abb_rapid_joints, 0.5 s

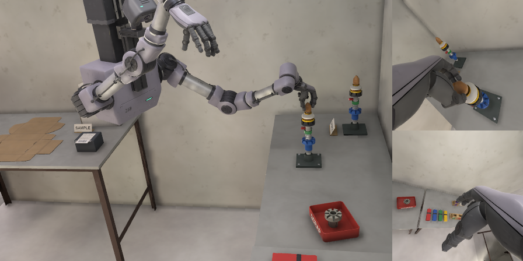R joints 117 -11 35 -2 -115 10, 607 -156 1542, 0 0 -100, 100 0 0, 96, tips 15 -12 123, 26 105 124, 5 106 125, -16 106 122, -40 102 103. L joints 42 28 73 -12 -99 58, 567 584 1037, 1 0 -100, -23 -97 0, 34, tips 15 -22 124, 23 -71 125, 5 -72 125, -11 -40 66, -27 -38 59. Torso joints 470. Base. Camera 1480 -1123 1912, -62 65 -44, 76 64 -13
T_ROB_R: MoveAbsJ [117.2,-10.7,34.8,-2.0,-115.1,9.6], vmax, fine, tool0;
T_ROB_R: g_MoveTo 96.0;
T_ROB_R: Set_thumb [15.0,-12.0,123.1];
T_ROB_R: Set_index [25.9,105.4,124.4];
T_ROB_R: Set_middle [5.0,106.3,125.3];
T_ROB_R: Set_ring [-16.1,106.2,121.7];
T_ROB_R: Set_little [-39.7,102.0,103.2];
T_ROB_L: MoveAbsJ [42.1,27.6,73.2,-11.6,-98.8,57.7], vmax, fine, tool0;
T_ROB_L: g_MoveTo 34.3;
T_ROB_L: Set_thumb [15.5,-22.3,123.9];
T_ROB_L: Set_index [22.7,-71.4,124.8];
T_ROB_L: Set_middle [5.0,-71.6,125.4];
T_ROB_L: Set_ring [-11.3,-40.0,65.7];
T_ROB_L: Set_little [-27.0,-37.6,59.3];
Set_torso [470.0];
Set_base [0.0,0.0,0.0];

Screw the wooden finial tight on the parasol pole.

T_ROB_R: MoveAbsJ [117.1,-10.7,35.1,-2.0,-115.4,9.6], vmax, fine, tool0;
T_ROB_L: MoveAbsJ [61.6,20.9,37.6,-27.8,-108.1,96.5], vmax, fine, tool0;
T_ROB_L: g_MoveTo 26.4;
T_ROB_L: Set_thumb [15.5,-26.2,124.9];
T_ROB_L: Set_index [22.6,-67.1,126.0];
T_ROB_L: Set_middle [5.0,-66.6,125.5];
T_ROB_L: Set_ring [-11.5,-40.3,65.3];
T_ROB_L: Set_little [-27.0,-37.5,59.5];
